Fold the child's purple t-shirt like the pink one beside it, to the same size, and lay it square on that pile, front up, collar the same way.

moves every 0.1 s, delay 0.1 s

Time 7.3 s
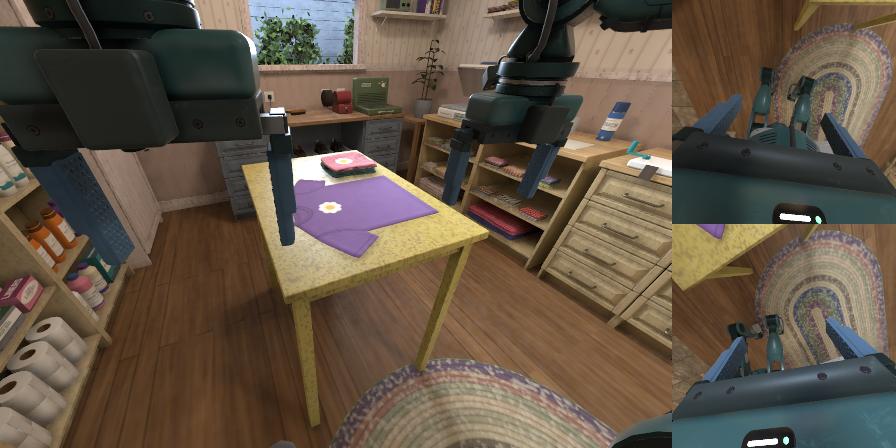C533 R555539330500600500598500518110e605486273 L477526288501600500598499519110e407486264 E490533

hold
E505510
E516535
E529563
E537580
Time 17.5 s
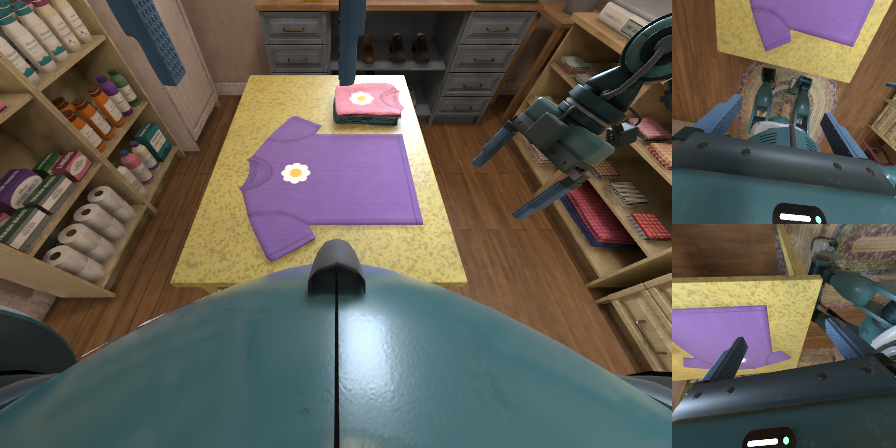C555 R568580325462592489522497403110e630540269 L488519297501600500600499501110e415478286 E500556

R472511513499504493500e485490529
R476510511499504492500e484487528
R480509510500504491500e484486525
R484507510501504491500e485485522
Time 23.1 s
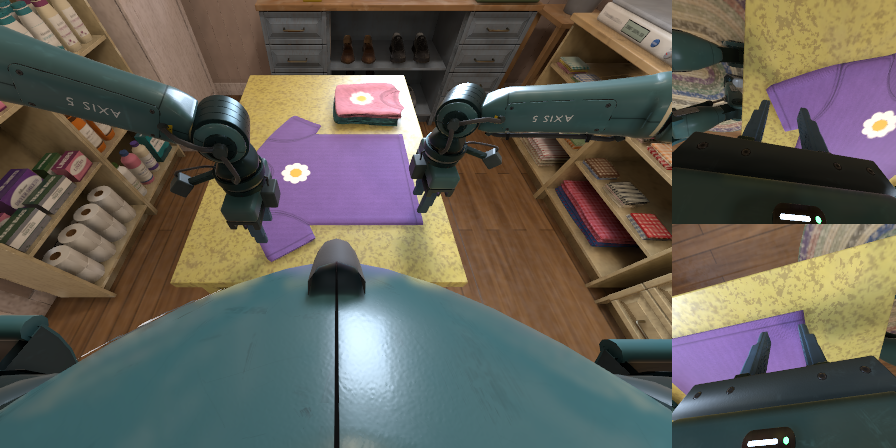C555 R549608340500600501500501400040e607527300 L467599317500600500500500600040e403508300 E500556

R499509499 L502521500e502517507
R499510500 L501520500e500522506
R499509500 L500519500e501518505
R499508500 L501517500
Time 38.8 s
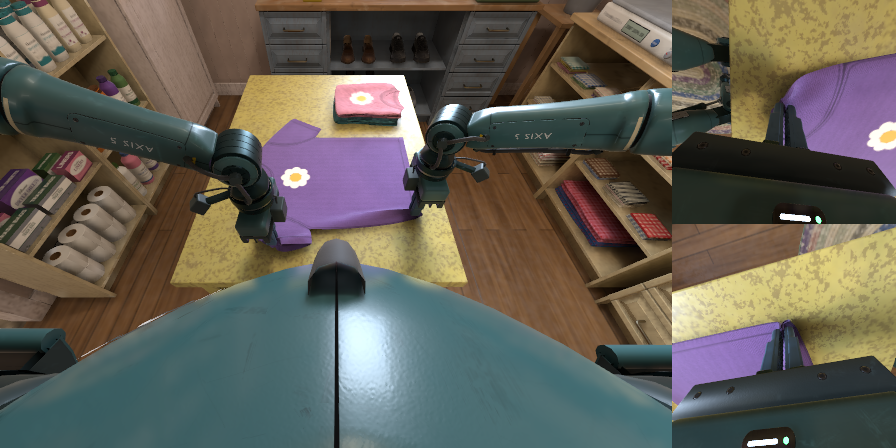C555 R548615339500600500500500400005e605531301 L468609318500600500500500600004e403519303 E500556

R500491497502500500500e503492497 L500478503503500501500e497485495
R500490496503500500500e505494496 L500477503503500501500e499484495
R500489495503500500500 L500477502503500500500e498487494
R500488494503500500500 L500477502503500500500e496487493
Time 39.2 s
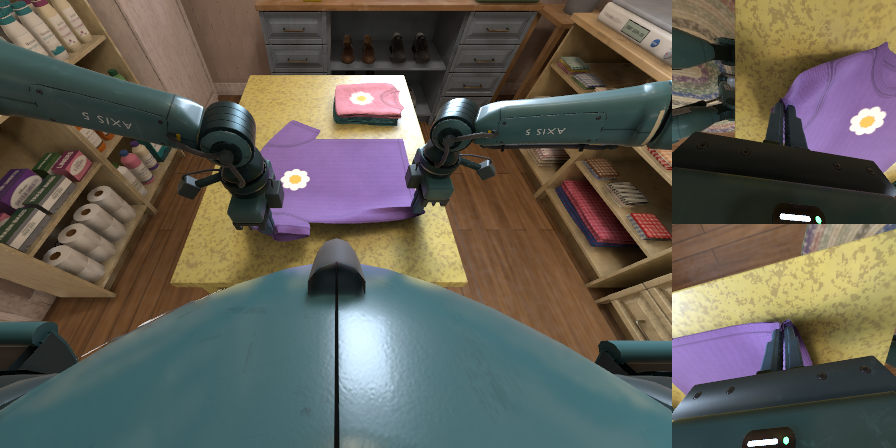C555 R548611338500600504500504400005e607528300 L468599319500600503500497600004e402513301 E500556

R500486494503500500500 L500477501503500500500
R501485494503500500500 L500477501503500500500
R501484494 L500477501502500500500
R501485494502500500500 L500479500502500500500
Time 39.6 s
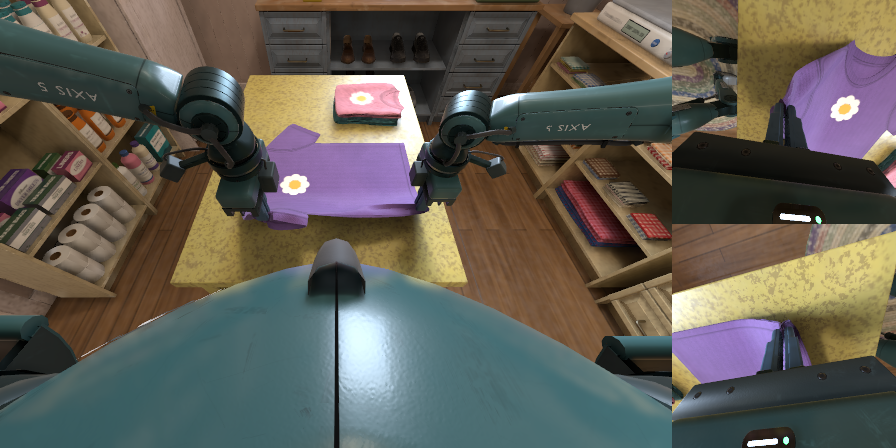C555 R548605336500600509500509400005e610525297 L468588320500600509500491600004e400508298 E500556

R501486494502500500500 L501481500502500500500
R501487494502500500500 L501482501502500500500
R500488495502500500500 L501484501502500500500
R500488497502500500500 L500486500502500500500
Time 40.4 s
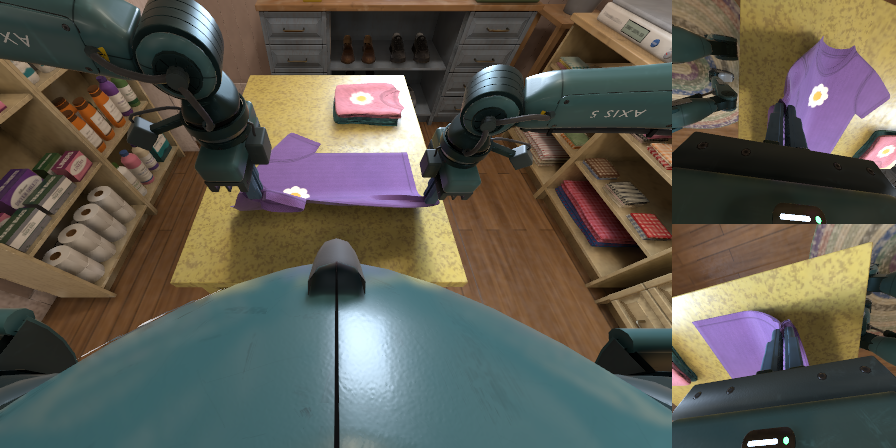C555 R548594332500599514500514401005e614520293 L468575320500599513500487599004e398502294 E500556

hold
hold
hold
R500495498501500500500 L501494500501500500500e501493497
R500489496502500500500 L501488499502500500500
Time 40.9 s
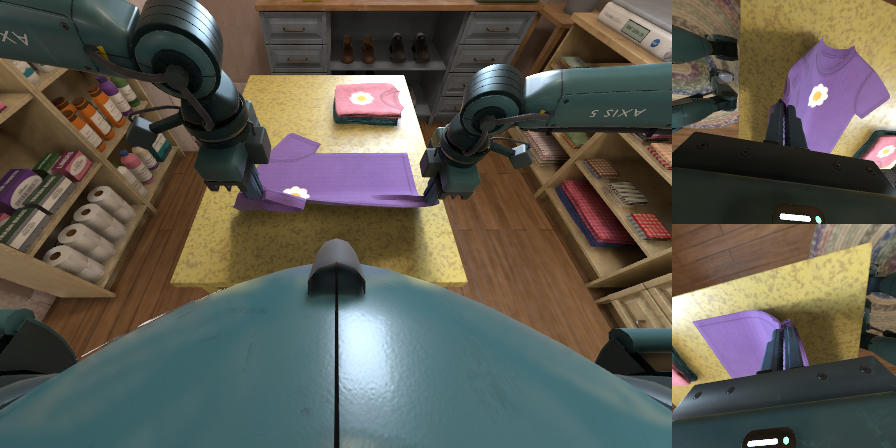C555 R548594332500599514500514401005e614520293 L468574320500599513500487599004e398502294 E500556

R501485494503500500500 L501483497502500500500
R501483494 L500482497502500500500
R501482494502501500500 L500480498503500501500
R501481493503500499500e504489493 L501478497503500500500
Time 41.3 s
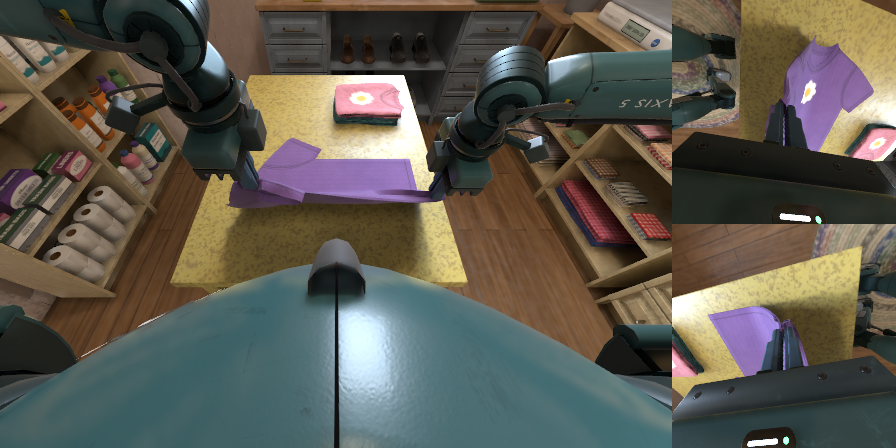C555 R548587329500599517500517401005e615518290 L469567319500599517500483599004e398498291 E500556

R502478492503500499500e503487492 L501476497503500500500
R501477492502500500500 L501475497502500500500
R501476492503500500500 L501474497502500500500
R502474491503500500500 L502472497503500500500
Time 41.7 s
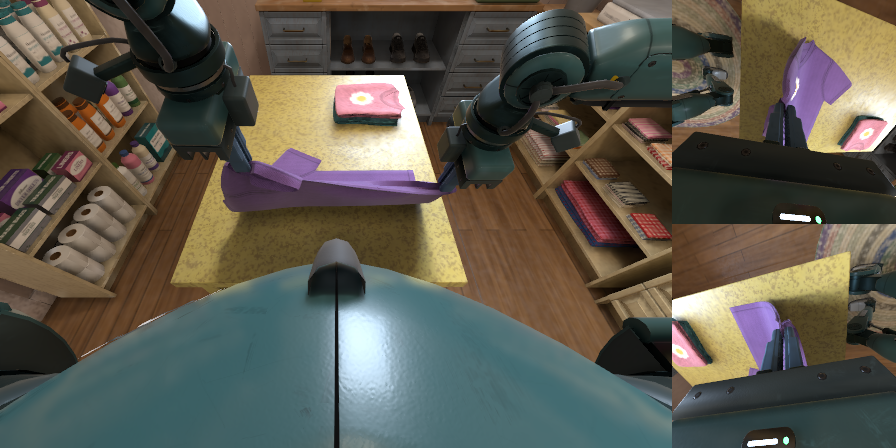C555 R549577326500598521500521402005e617514287 L469556318500598521500479598004e397494288 E500556

R502473490503500500500 L501471496504500500500
R501472491503500500500 L501470495504500500500e501486488
R501471491503500500500 L501470495503499500500
R502471490503500500500 L502470496503499501500
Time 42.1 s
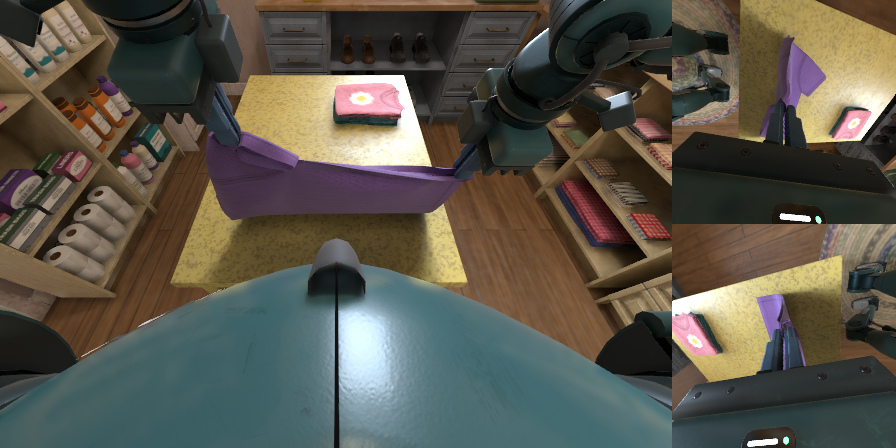C555 R549565322500596526500526404005e620510282 L470543316501596527500473596004e397489283 E500556

R502471490504500500500 L502469496503500501500
R501471490504500499500 L501469495503500500500
R501470490503500499500e501486489 L501470495504500500500
R501471490503500500500 L501470495504500500500
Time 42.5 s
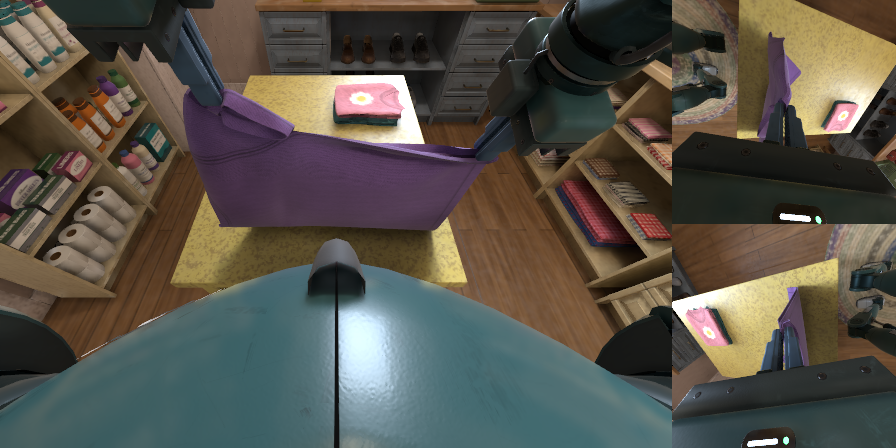C555 R550551317500595532500532405005e621506277 L470529313500595531500469595004e398484279 E500556

R502472491503500500500 L502471495503500500500e503489489
R502473491503500500500 L502472496503500500500e504489489
R501474491503500500500 L501473495503500500500e504491491
R501475492502500500500 L501474495503500500500e503492493
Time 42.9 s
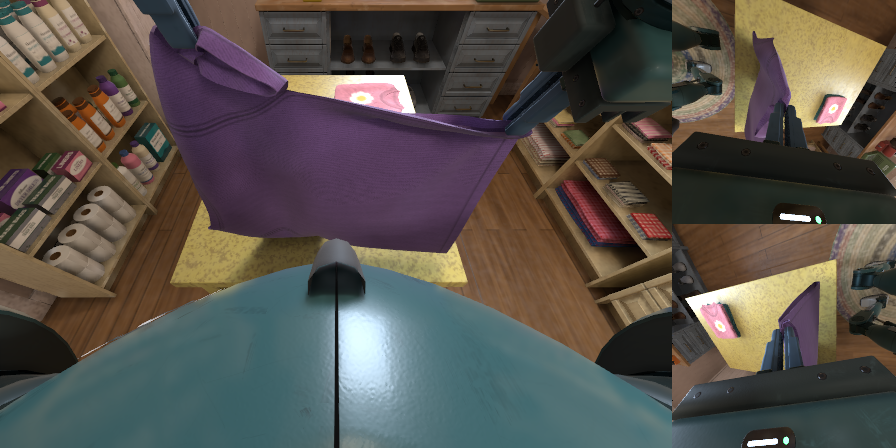C555 R551538313500593537500537407005e621501273 L471516311500593536500464593004e399479274 E500556

R501477493502500500500 L501476496503500500500e504492494
R501478493503500500500 L501478496e504493494
R501480493 L501480496502500500500
R500481494502500499500 L501482497502500501500
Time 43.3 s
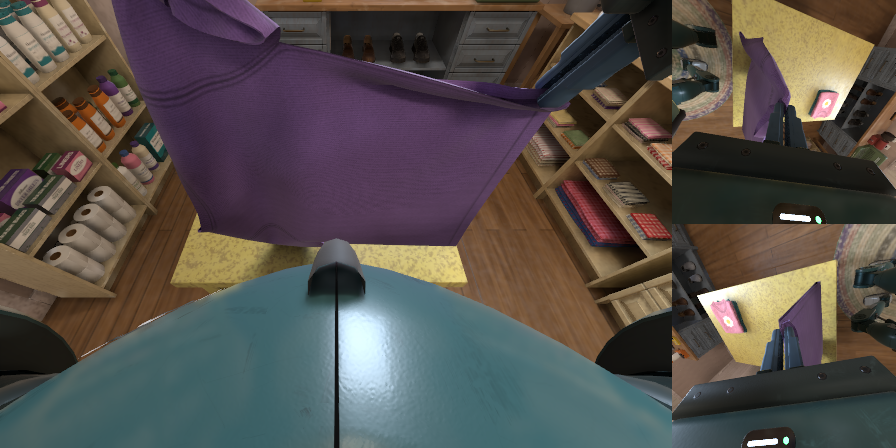C555 R551528310500591540500540409005e621498270 L471505309501592539500461592004e401476271 E500556

R500484495502500499500 L500483497502500500500
R501487496 L500486498502500500500
R501492498501500500500 L500492499
hold
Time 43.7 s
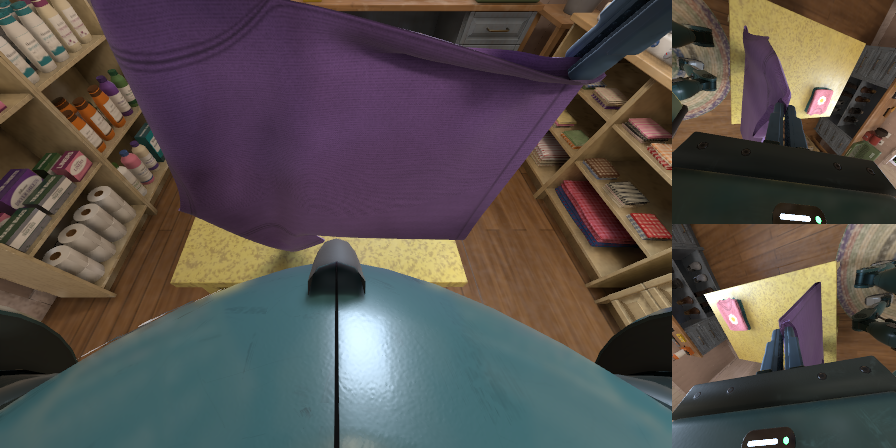C555 R551521308500591542500542409005e620495268 L472499308500591542500458591004e403474270 E500556

hold
hold
hold
hold
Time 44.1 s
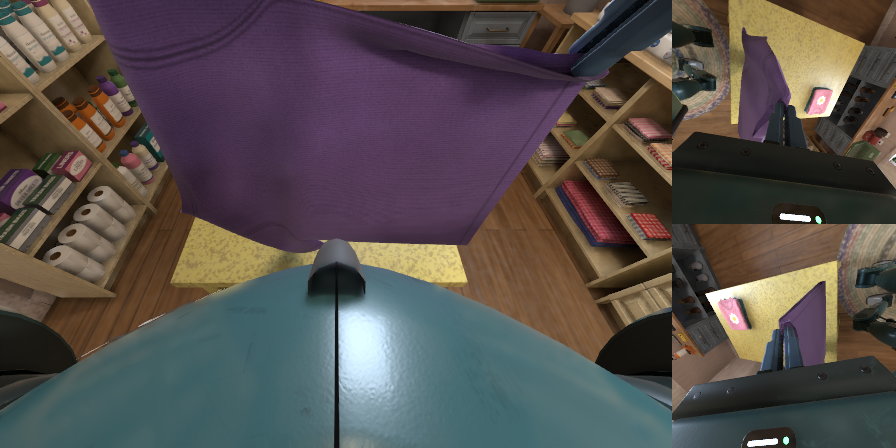C555 R551521308500590543500543410005e620495268 L472498308500591542500458591004e403474270 E500556

hold
hold
hold
hold
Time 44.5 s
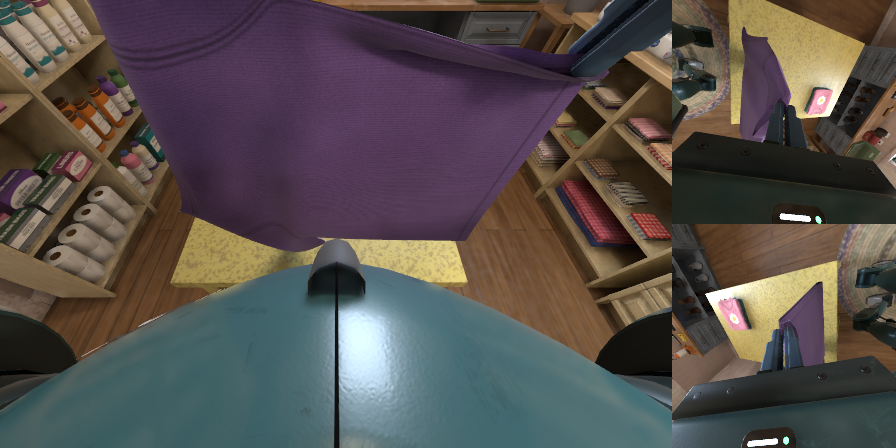C555 R551521308500590543500543410005e620495268 L471498308500591542500458591004e403474270 E500556

hold
hold
hold
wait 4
R500494497501500500500 L500494498501500500500
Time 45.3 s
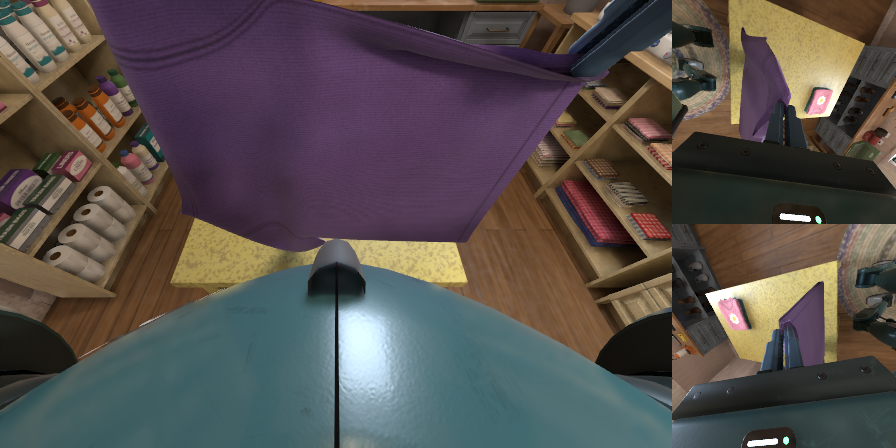C555 R551521308500590543500543410005e620495268 L471498308500591542500458591004e403474270 E500556

R499488495502500500500 L500488495502500500500
R499485494502500500500 L499484493503500500500
R499483493502500500500 L499483494503500500500
R499484494502500500500 L499484495502500500500
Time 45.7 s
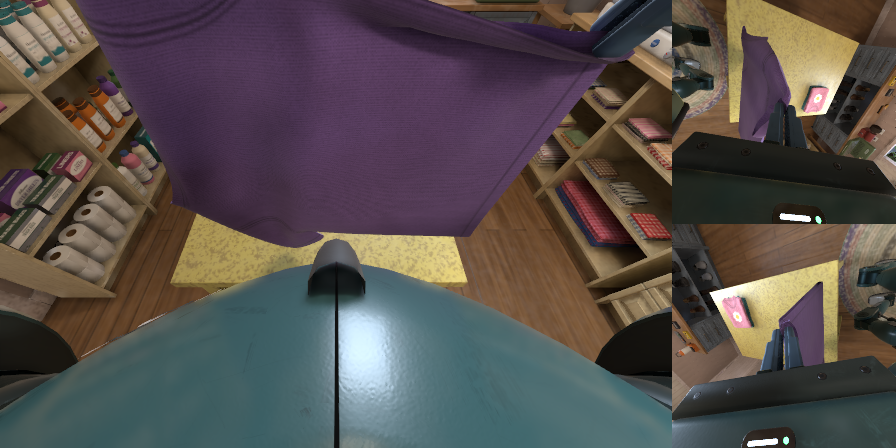C555 R551516306500589545500545411005e620493267 L471493306500589545500455589004e403473268 E500556

R500488495502500500500 L500487495502500500500
R500493497 L500493497
R500497499
hold
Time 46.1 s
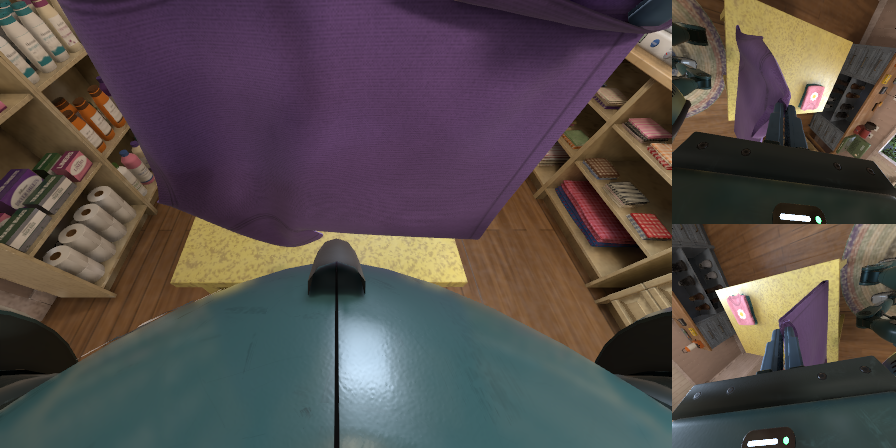C555 R551511304500588547500547412005e619491266 L471488304500588547500453588004e404471266 E500556

L500500500
hold
hold
hold
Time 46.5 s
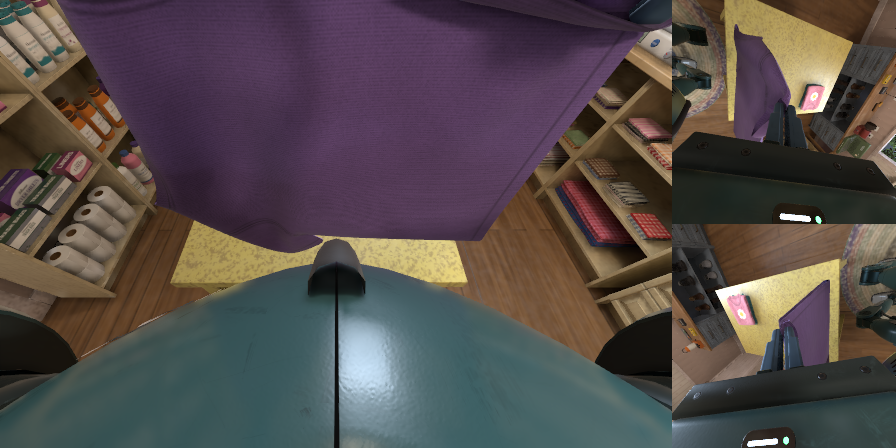C555 R551511304500588547500547412005e619491266 L471488304500588547500453588004e404471266 E500556

hold
hold
hold
hold
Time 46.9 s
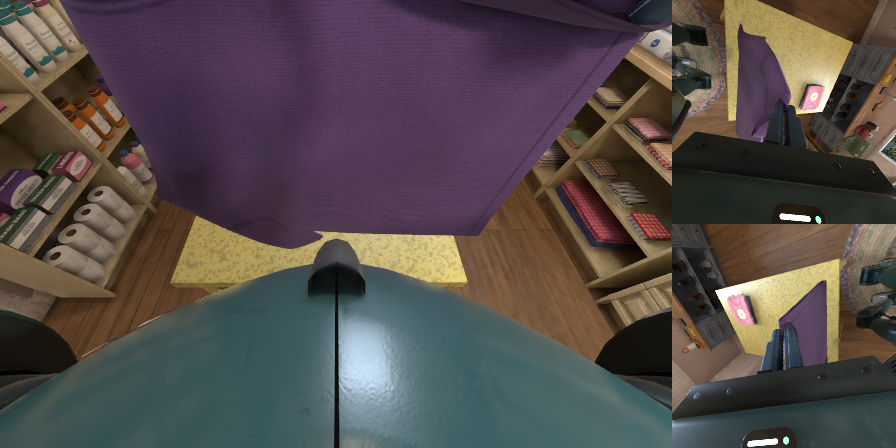C555 R551511304500588547500547412005e619491266 L471488304500588547500453588004e404471266 E500556

hold
hold
hold
hold
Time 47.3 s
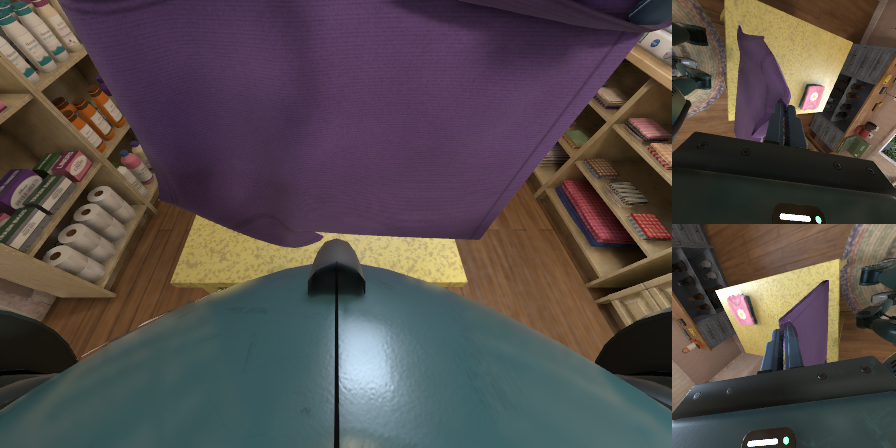C555 R551511304500588547500547412005e619491266 L471488304500588547500453588004e404471266 E500556

hold
hold
hold
hold
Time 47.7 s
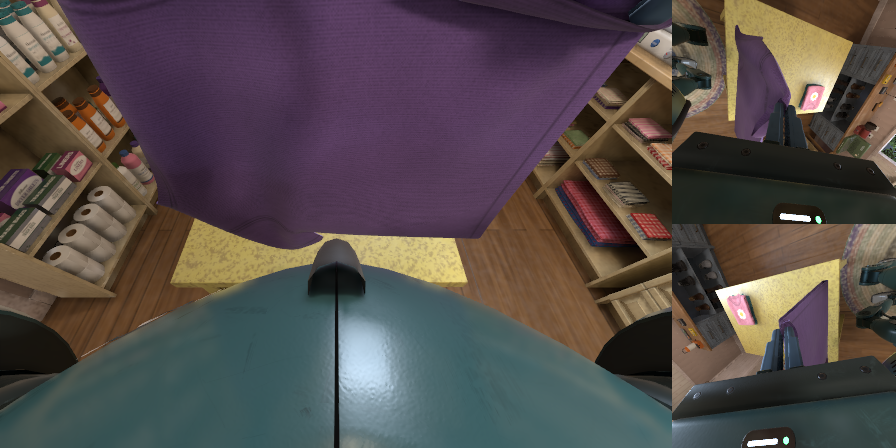C555 R551511304500588547500547412005e619491266 L471488304500588547500453588004e404471266 E500556

hold
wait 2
R500505488 L499504488e497499492
R499510477 L498509477499500500500e493499488
R499512477499500500500 L498512476498500500500
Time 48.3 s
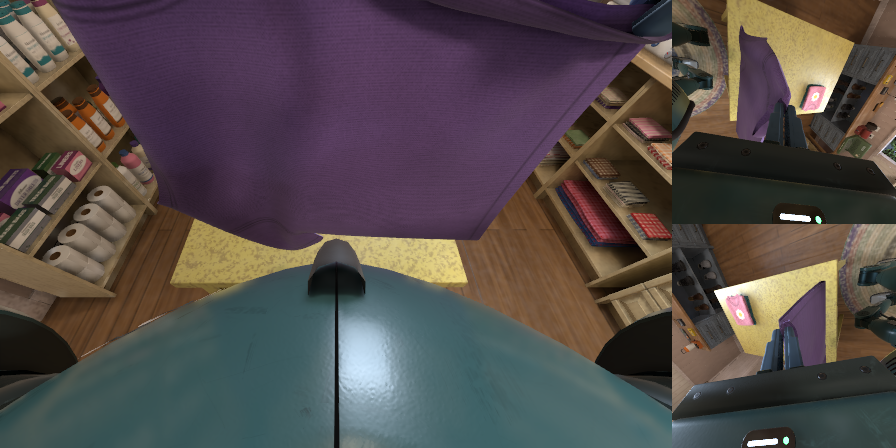C556 R551513300500588547500547412005e619491265 L471490300500588547500453588004e404471264 E500556

R499514484497500500500 L499514483498500500500
R500518492496500500500e503504497 L500517492497500500500
R500519499496500500500e503504499 L500519499496500500500
R500518504497500500500 L500519504496500500500
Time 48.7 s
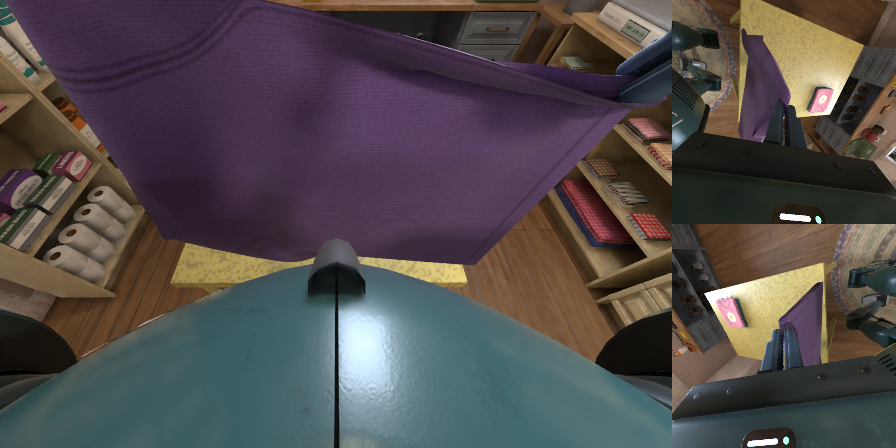C555 R550520294500590543500543410005e621493263 L471497294500590543500457590004e401472263 E500556

R500517508497500500500 L500517509497500500500
R500514513497500500500 L500514514497500500500
R500511516 L500511518
R500509519499500500500 L500510521499500500500
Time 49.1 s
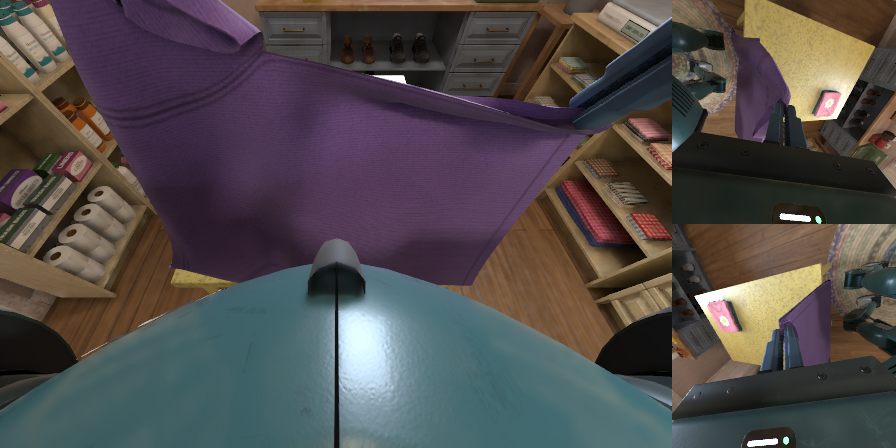C555 R550527299500592539500539408005e622495266 L471504299500592539500461592004e400475267 E500556

R500509520 L500509523499500500500
R500509520499500500500 L500509523499500500500e502504508
R500509519499500500500 L500510522499500500500
R500509518499500500500 L500510520499500500500
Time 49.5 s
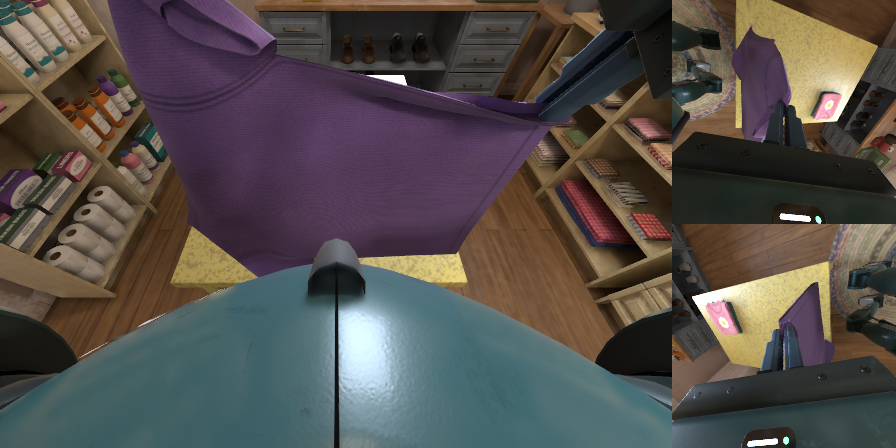C555 R550531308500593538500538407005e621498270 L471508309500593537500463593004e400477271 E500556

R500510517499500500500 L500510519499500500500
R500511517498500500500e498502506 L500511520499500500500
R500510517 L500511520499500500500
R500510517499500500500 L500511519498500500500
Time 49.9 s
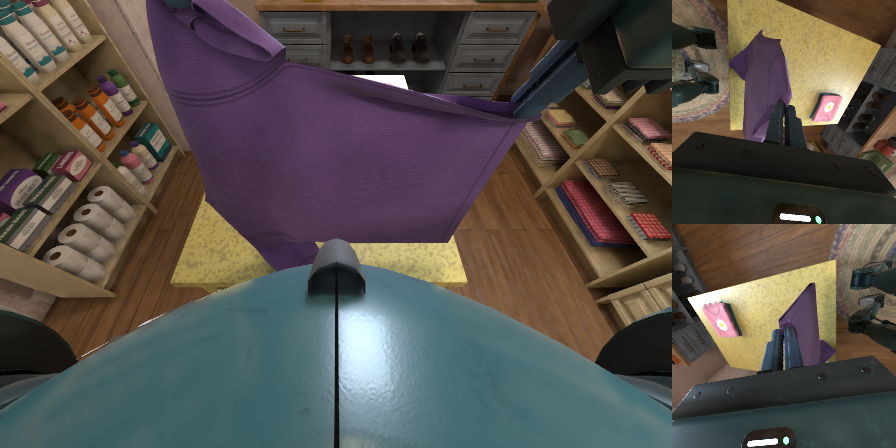C555 R550536315500594535500535406005e620499273 L471513318500594535500465594004e401479276 E500556

R499511517 L500512519
R499512517498500500500 L500512519499500500500
R500511517 L500512519498500500500
R500511517499500500500 L500512518498500500500
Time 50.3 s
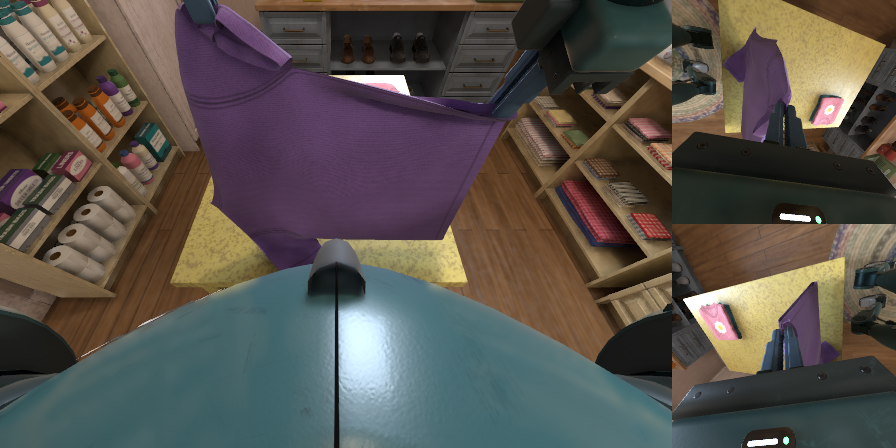C555 R550541323500595533500533405005e619501277 L471518327500594533500467594004e402482281 E500556

R500511516498500500500 L500511517499500500500e504503507
R500507509 L500507510
L500502503
hold
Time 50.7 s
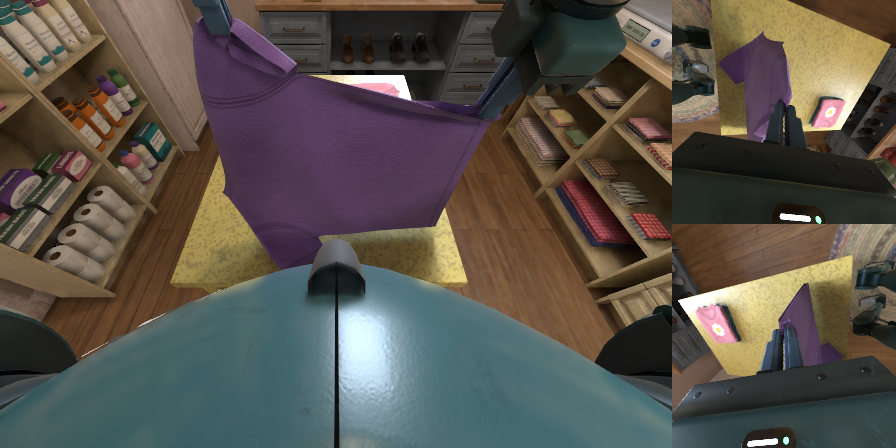C556 R550545328501595531500531405005e617503280 L471522333500595531500469595004e404484284 E500556

hold
hold
hold
R500500500
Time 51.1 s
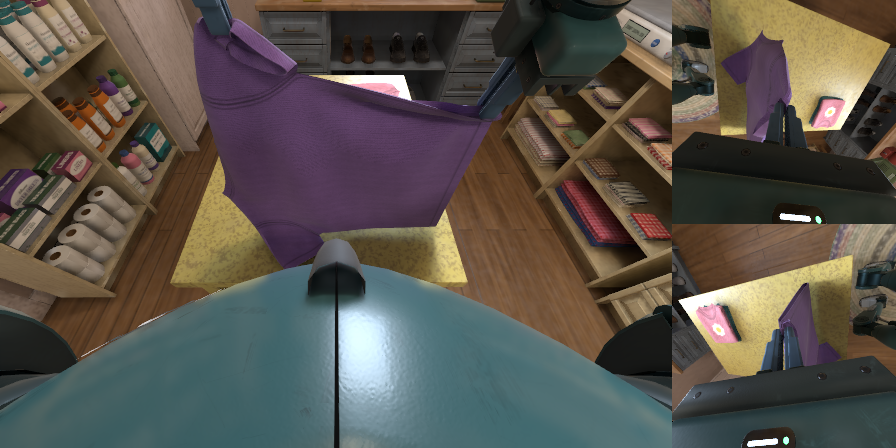C555 R550545328501595531500531405005e618503280 L471522333500595531500469595004e404484284 E500556

hold
hold
hold
hold
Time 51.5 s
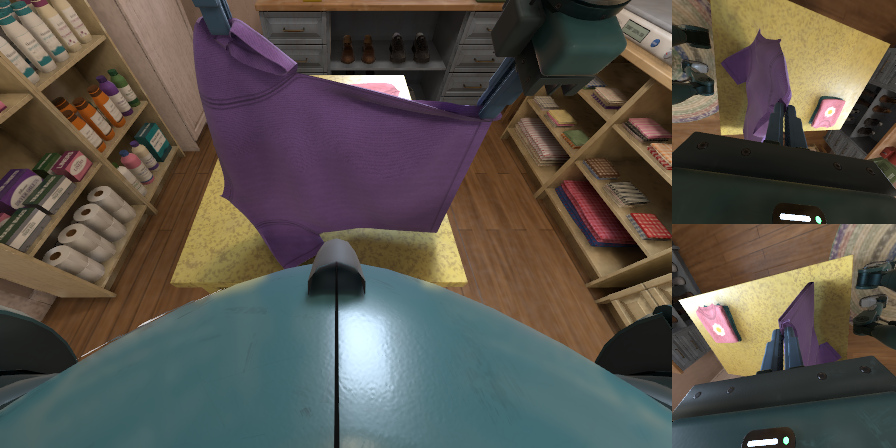C555 R550545328501595531500531405005e618503280 L471522333500595531500469595004e404484284 E500556

hold
hold
hold
hold
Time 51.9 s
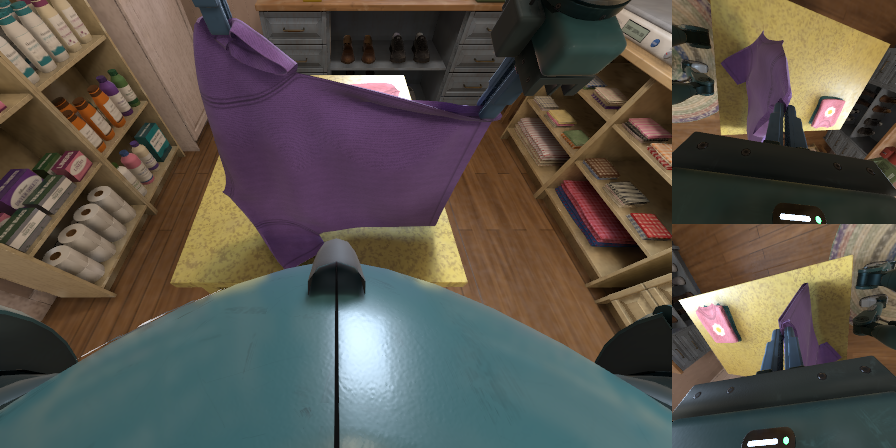C555 R550545328501595531500531405005e618503280 L471522333500595531500469595004e404484284 E500556

hold
hold
hold
hold
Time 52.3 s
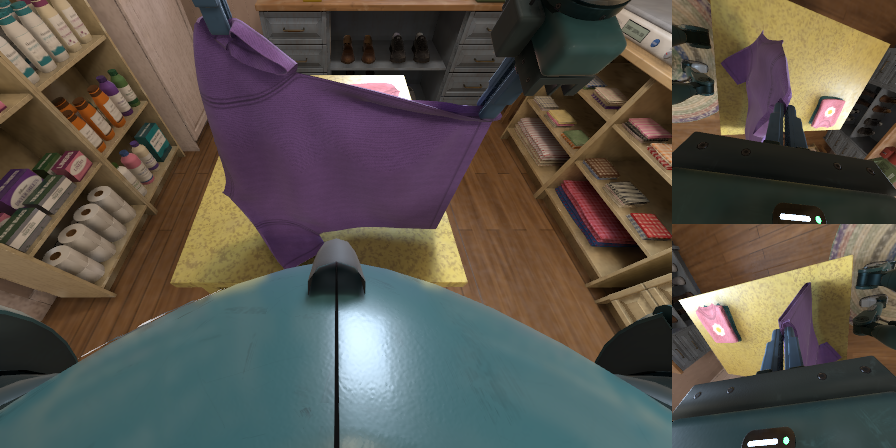C555 R550545328501595531500531405005e618503280 L471522333500595531500469595004e404484284 E500556

hold
hold
hold
hold
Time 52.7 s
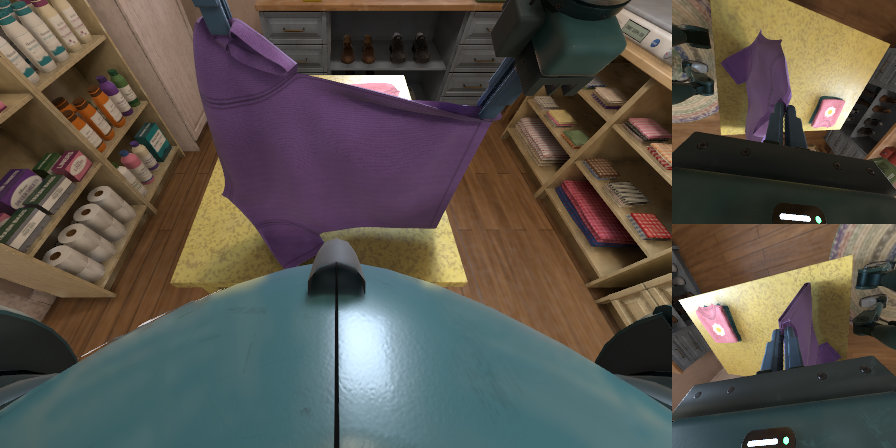C555 R550545328501595531500531405005e618503280 L471522333500595531500469595004e404484284 E500556

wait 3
R500503509 L500503507499500500500
R500507518 L500506514
R500510523499500500500 L500509518
R500510524e494501509 L500510518
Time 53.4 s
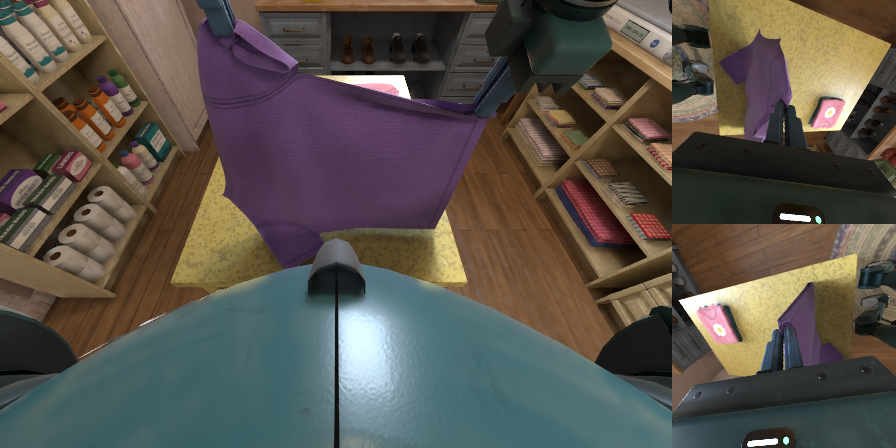C555 R550546332501595531500531405005e617503282 L471524336500595530500470595004e405484286 E500556

R500511524e493501509 L500512519499500500500
R500513524499500500500e493504511 L500513521
R500516525e493506512 L500516522499500500500
R499518524e493507512 L500518522
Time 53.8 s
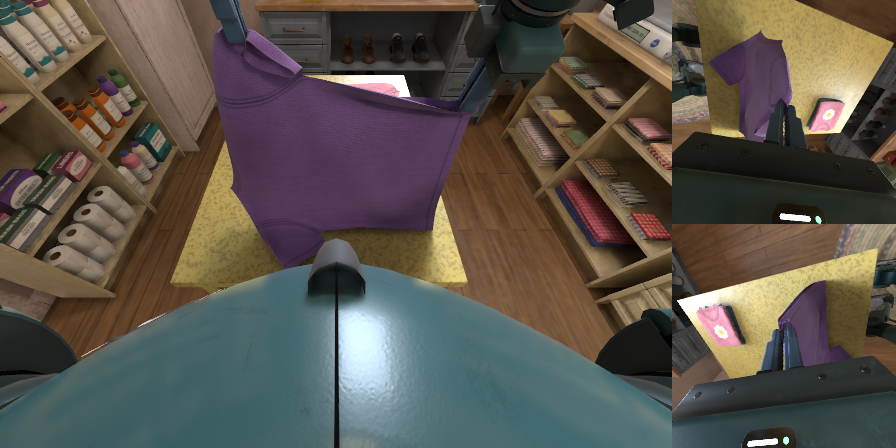C555 R550552343501596529500529404005e613505287 L471529345500596529500471596004e407487291 E500556

R499521524500500501500e493507511 L500521522
R500523524499500501500e492509512 L500523522499500500500
R500524524 L501524523
R500525524 L500525524
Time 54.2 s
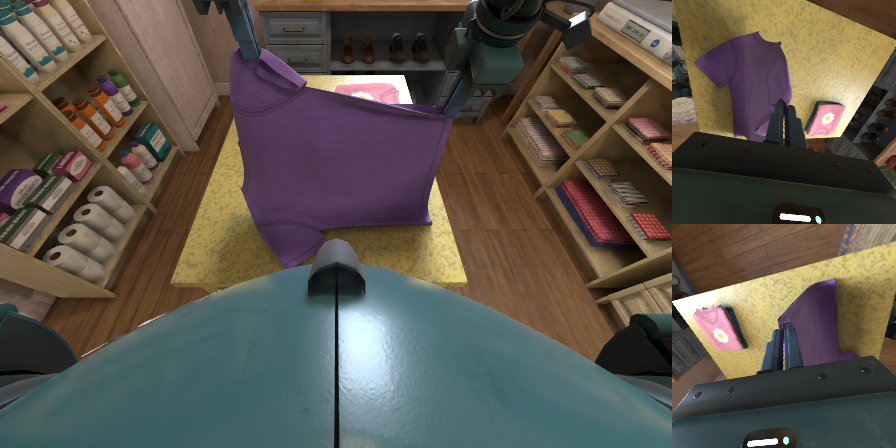C555 R550561354500596528500528404005e610508293 L471538354500596528500472596004e410492296 E500556

R500525525 L500526524
R499525525 L500525524
R500526525 L500525524
R500526525 L500526525501500500500
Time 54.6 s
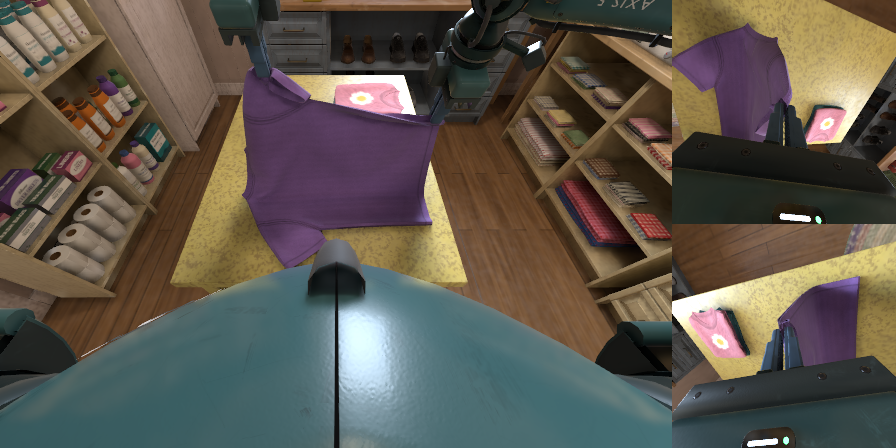C555 R550572365500596528500528404005e605513299 L471549365500596527500473596004e414498302 E500556

R500525524 L501526524502500500500
R500524523501500500500 L501525523e511512510
R500524522 L500524523e512512509
R500524522501500500500 L500523523502500500500
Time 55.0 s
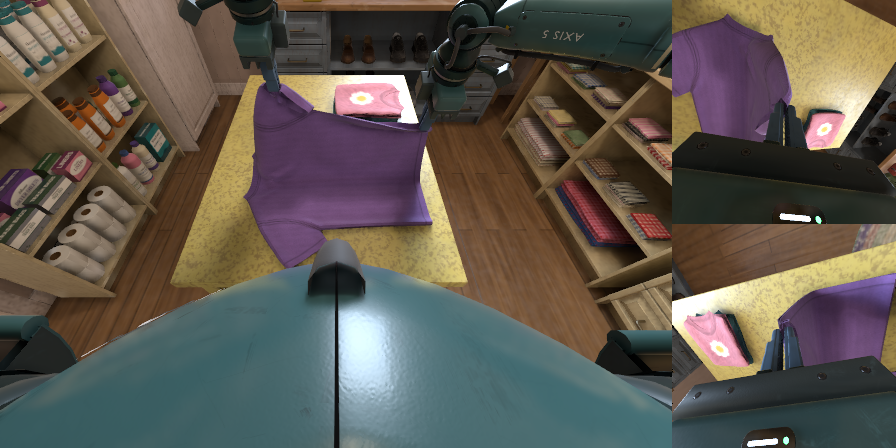C555 R550584375500596528500528404005e599520304 L471561376500596529500471596004e419505307 E500556

R500522521 L500522521
R499520520502500500500 L500521520502500500500
R499519519 L501520519503500500500
R500519518502500500500 L500519518503500500500
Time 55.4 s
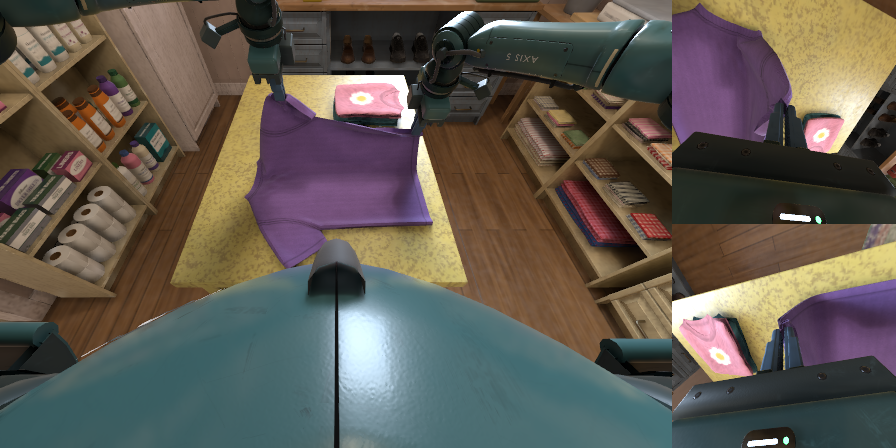C555 R550594385500596529500529404005e592526309 L471571386500595531500469595004e424511311 E500556

R500517516 L500517516503500499500
R500515514502500501500 L500515515504500499500
R500513512 L500513513504500500500
R500512511502500500500 L501511511
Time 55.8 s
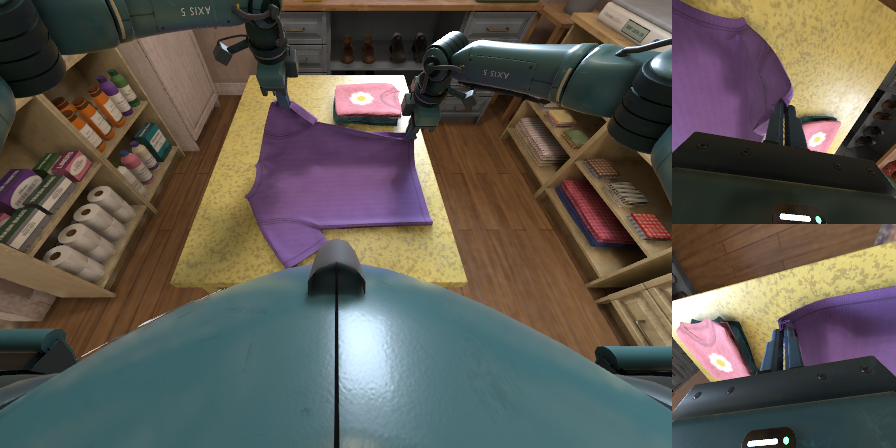C555 R550602392500595531500531405005e587532312 L471579393500594535500465594004e428517313 E500556

R500507507 L500506507502500500500
hold
hold
hold
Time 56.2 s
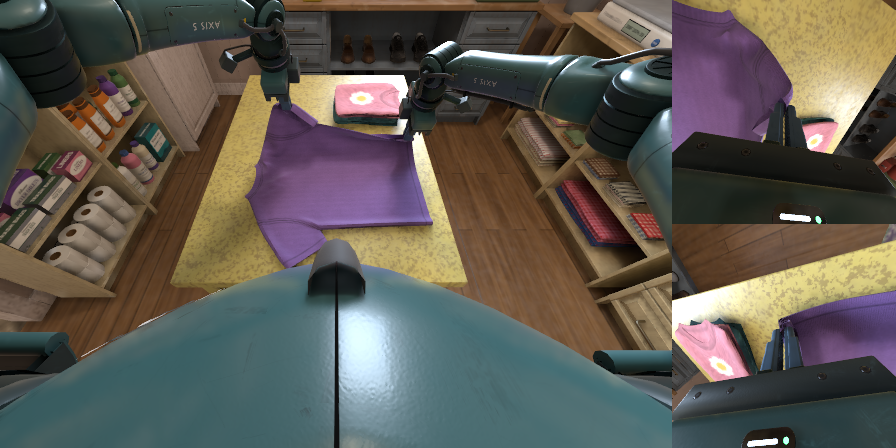C555 R550605395500594533500533406005e584534313 L470582396500593538500462593004e429520314 E500556

hold
hold
R501504502 L501506499
R501509503501500500500 L502511499
R501511504 L502514499
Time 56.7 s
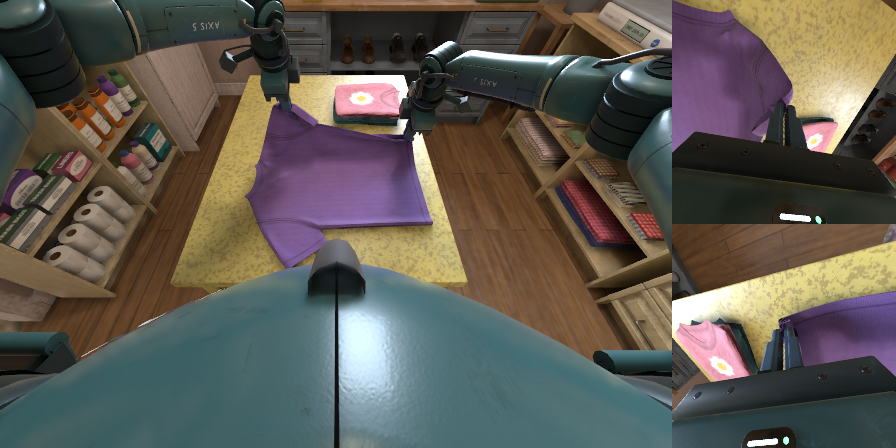C555 R551606396500594533500533406005e584535313 L471583396500593538500462593004e429520314 E500556

R501510504 L502512498
R501508503501500500500 L502511495
R501506501 L501508494
R502504499 L501505489
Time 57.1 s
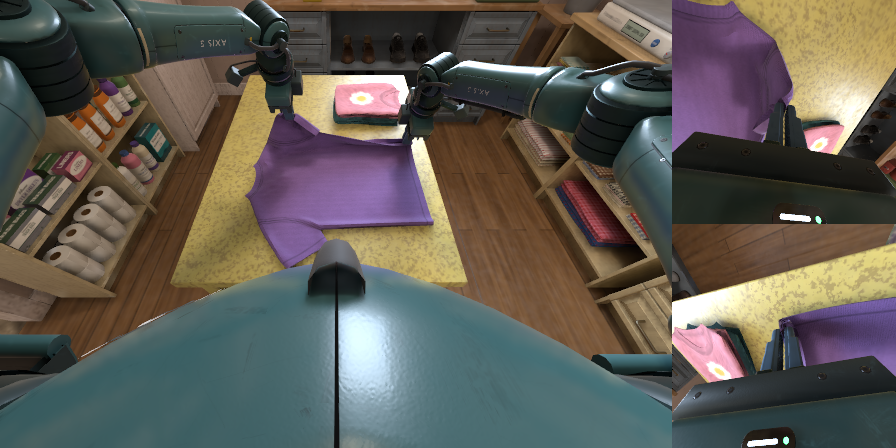C555 R551610397500594534500534406005e582538313 L472589395500593538500462593004e429522315 E500556

R502503498 L502503483
R501502497 L501503480
R500501497 L501505479
R500501497 L501506480499500500500
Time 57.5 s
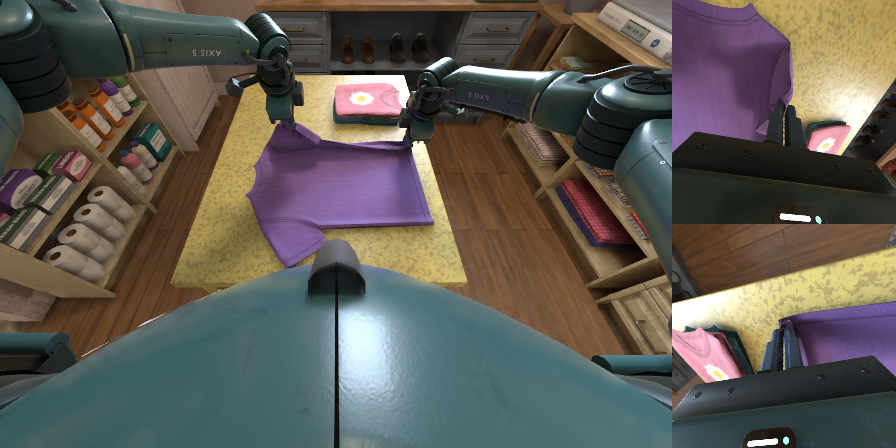C555 R552612396500594534500534406005e583538313 L472590389500592538500462592004e425520313 E500556

R501501497 L501508481
R501502496 L501510481e493496497
R500501496 L501512481e494496497
R500501496 L500512482
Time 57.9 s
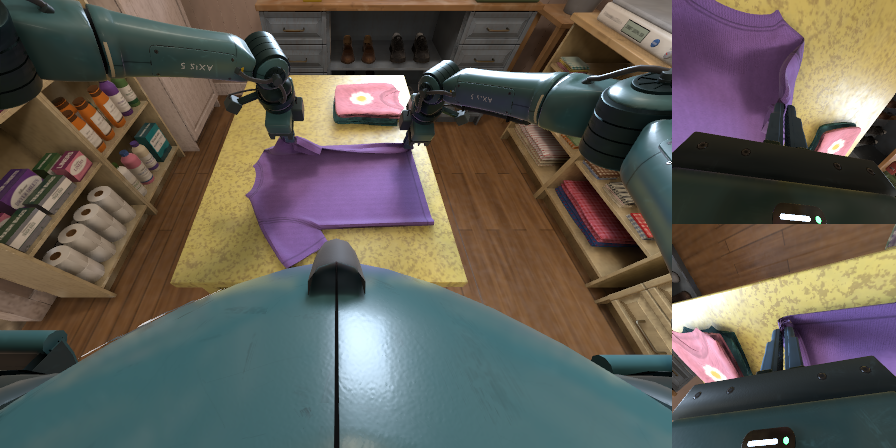C555 R552612395500594535500535406005e585538312 L473594380500593537500463593004e421518312 E500556

R500501496 L500513484
R501502496 L501514485
R501502496 L501515486499500500500
R501502496 L500515487
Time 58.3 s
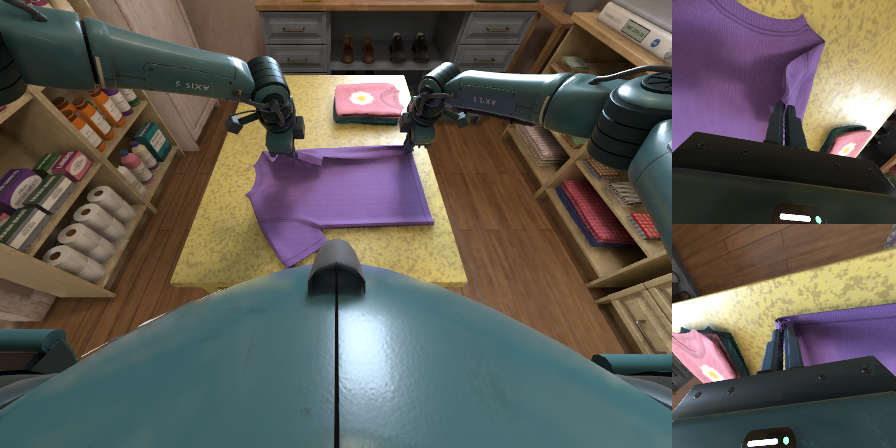C555 R552613393500594535500535406005e586537312 L473600372500593537500463593004e418518311 E500556

R500502496 L500514489499500500500
R500502497 L500514490
R500502498 L500514491499500500500
R500502498 L500513492
